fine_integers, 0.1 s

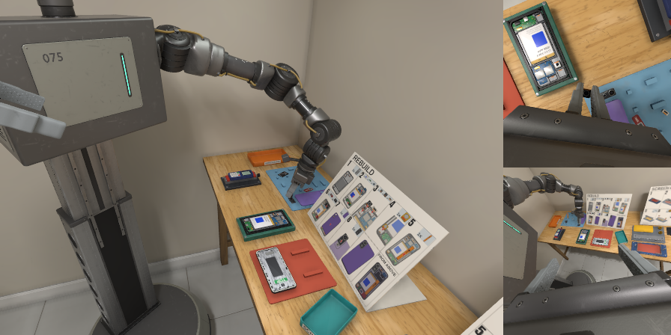R 368 -167 590, 10 81 -57, 99 -14 -3, 110. L 358 525 83, -31 -21 -93, -39 92 -8, 15. Base. Camera 805 -266 719, -54 67 -51, 77 64 2
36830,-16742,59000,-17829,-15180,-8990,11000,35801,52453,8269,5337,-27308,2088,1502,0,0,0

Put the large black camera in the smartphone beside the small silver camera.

36844,-16772,59009,-17829,-15180,-8990,11000,35782,50278,8322,7578,-26202,2741,1025,-3,1,1
